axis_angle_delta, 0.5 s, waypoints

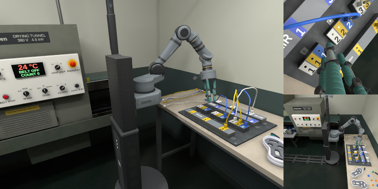R 486 -170 966, -10 -35 -93, 2 -94 35, 30. Base. Camera -355 -874 1385, 39 86 -34, 90 -43 -5

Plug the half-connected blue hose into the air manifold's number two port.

position: 6.7 7.2 -0.3; rotation: 0.94 -0.08 -0.33 36.9; gripper: 7.0
base: 0.0 0.0 0.0
